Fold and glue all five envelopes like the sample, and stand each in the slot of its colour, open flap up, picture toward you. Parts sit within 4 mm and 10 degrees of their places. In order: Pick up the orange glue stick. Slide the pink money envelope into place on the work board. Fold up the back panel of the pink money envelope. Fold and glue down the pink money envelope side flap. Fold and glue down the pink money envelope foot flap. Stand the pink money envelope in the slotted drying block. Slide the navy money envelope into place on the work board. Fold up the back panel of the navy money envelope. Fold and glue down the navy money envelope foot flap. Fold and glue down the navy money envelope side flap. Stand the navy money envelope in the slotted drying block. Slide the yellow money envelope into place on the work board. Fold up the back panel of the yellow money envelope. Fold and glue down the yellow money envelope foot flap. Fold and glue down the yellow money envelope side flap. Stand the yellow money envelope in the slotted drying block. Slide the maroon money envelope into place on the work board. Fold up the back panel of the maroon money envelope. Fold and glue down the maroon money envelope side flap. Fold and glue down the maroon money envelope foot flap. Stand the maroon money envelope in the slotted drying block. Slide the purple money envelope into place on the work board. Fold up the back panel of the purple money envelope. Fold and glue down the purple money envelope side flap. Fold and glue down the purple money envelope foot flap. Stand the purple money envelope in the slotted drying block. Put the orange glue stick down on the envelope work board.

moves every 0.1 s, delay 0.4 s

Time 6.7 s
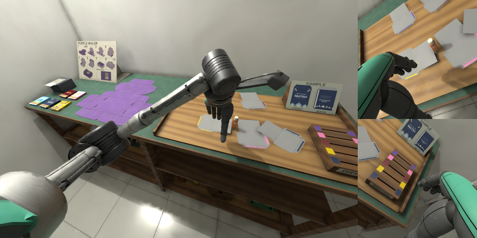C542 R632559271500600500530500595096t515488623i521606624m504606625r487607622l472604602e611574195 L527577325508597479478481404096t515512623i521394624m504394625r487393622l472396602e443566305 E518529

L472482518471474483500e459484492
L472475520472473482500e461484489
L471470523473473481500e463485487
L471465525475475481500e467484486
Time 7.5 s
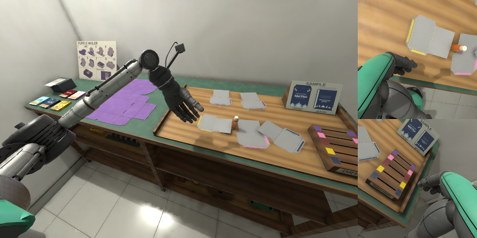C542 R632560271500600500530500595096t515488623i521606624m504606625r487607622l472604602e611574195 L508568337572542445504418443096t515512623i521394624m504394625r487393622l472396602e410555300 E518529

L486485510492491493500e491495494
L493491505
L498497502499499499500
hold
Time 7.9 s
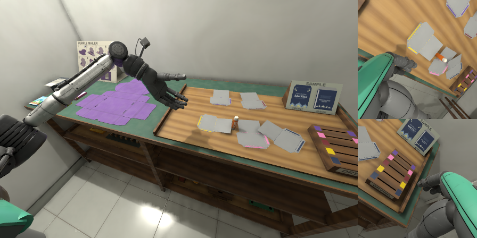C542 R632559271500600500530500595096t515488623i521606624m504606625r487607622l472604602e611574195 L497552347592509463496405469096t515512623i521394624m504394625r487393622l472396602e400549294 E518529

hold
hold
L500500499
Ri501500500r500494501l500499500
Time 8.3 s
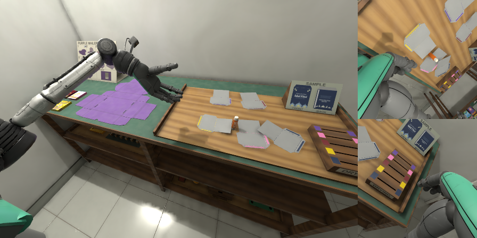C542 R632559271500600500530500595096t515488623i521606624m504606625r487607622l472604602e611574195 L494547351596500470492403475096t515512623i521394624m504394625r487393622l472396602e397548293 E518529

Ri502500500m501500500r500467498l502482507
Rm502500500r502438474l505451500
Ri502500500r502444453l507437475
Rr503468451l505454452
Rr502492471l503482460
Rr500499490l501500479
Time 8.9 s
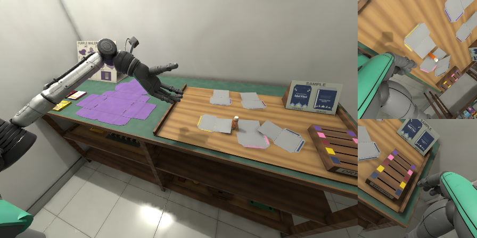C542 R632560271500600500530500595096t515488623i522605624m504606625r487597623l472600604e611574195 L494547350595500470492403476096t515512623i521394624m504394625r487393622l472396602e397548293 E518529

Rl501500496
Rr500500498l501500498
R499500502500500501500r500500498l500500498
R497502507501500502500r500500498l500501499
